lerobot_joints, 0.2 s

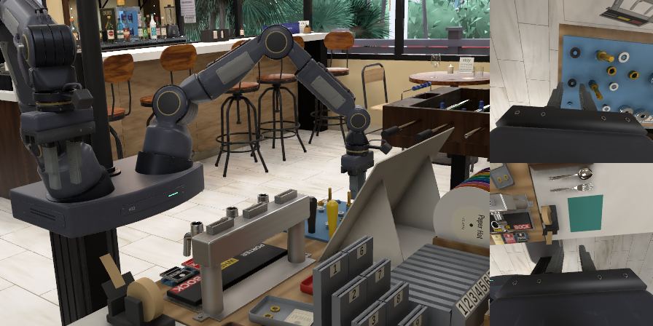R joints 1 15 -22 86 -14 73 -19, 430 -411 311, 0 0 -100, 0 -100 0, 30. L joints 27 49 -16 74 -6 45 -33, 481 505 43, 1 0 -100, 0 -100 0, 30. Torso joints 572. Base. Camera 1292 -952 579, -63 74 -25, 77 64 -4
{"right_j1.pos": 1.0, "right_j2.pos": 14.6, "right_j3.pos": -21.9, "right_j4.pos": 86.0, "right_j5.pos": -14.0, "right_j6.pos": 73.2, "right_j7.pos": -18.7, "right_grip.pos": 27, "left_j1.pos": 26.6, "left_j2.pos": 49.3, "left_j3.pos": -16.0, "left_j4.pos": 74.4, "left_j5.pos": -5.6, "left_j6.pos": 45.0, "left_j7.pos": -32.5, "left_grip.pos": 28, "t1.pos": 572.5, "forward.pos": 0.0, "left.pos": 0.0, "turn_left.pos": 0.0}

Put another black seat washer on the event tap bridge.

{"right_j1.pos": 1.0, "right_j2.pos": 14.6, "right_j3.pos": -21.9, "right_j4.pos": 85.9, "right_j5.pos": -14.0, "right_j6.pos": 73.2, "right_j7.pos": -18.7, "right_grip.pos": 27, "left_j1.pos": 26.4, "left_j2.pos": 49.2, "left_j3.pos": -16.1, "left_j4.pos": 74.8, "left_j5.pos": -5.6, "left_j6.pos": 44.8, "left_j7.pos": -32.4, "left_grip.pos": 28, "t1.pos": 572.5, "forward.pos": 0.0, "left.pos": 0.0, "turn_left.pos": 0.0}
